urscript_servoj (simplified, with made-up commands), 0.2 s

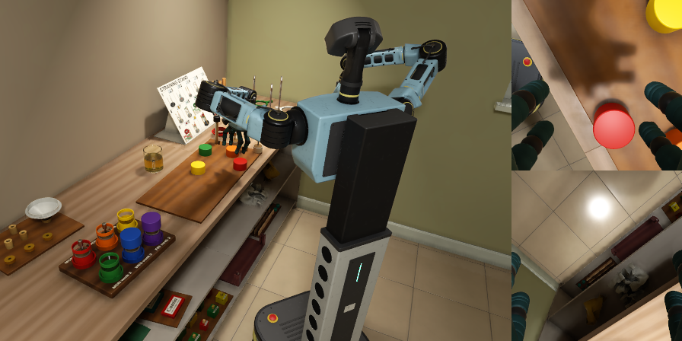R joints -22 126 28 122 119 -74 -47, 394 -265 284, 0 0 -100, 0 100 0, 112, tips 19 -66 131, 19 66 131, -19 66 131, -19 -66 131. L joints 98 30 -112 86 -86 86 69, 500 181 145, -7 24 -97, 97 24 -1, 71, tips 18 44 131, 19 -44 131, -19 -44 131, -19 44 131. Torso joints 737. Base. Camera -860 782 927, 76 -40 -51, -43 -90 6
right: servoj([-0.3887, 2.2051, 0.4867, 2.1246, 2.0842, -1.2900, -0.8132])
right: rq_move(0)
right: set_thumb([0.019, -0.066, 0.131])
right: set_index([0.019, 0.066, 0.131])
right: set_middle([-0.019, 0.066, 0.131])
right: set_ring([-0.019, -0.066, 0.131])
left: servoj([1.7101, 0.5151, -1.9630, 1.5091, -1.5071, 1.4923, 1.2065])
left: rq_move(92)
left: set_thumb([0.018, 0.044, 0.131])
left: set_index([0.019, -0.044, 0.131])
left: set_middle([-0.019, -0.044, 0.131])
left: set_ring([-0.019, 0.044, 0.131])
set_torso([0.737])
set_base([0.000, 0.000, 0.0000])

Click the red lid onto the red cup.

right: servoj([-0.3884, 2.2038, 0.4867, 2.1245, 2.0851, -1.2903, -0.8141])
left: servoj([1.5855, 0.2615, -1.9667, 1.1825, -1.5188, 1.4683, 1.1680])
left: rq_move(91)
left: set_middle([-0.019, -0.045, 0.131])
set_base([0.000, 0.000, -0.0003])
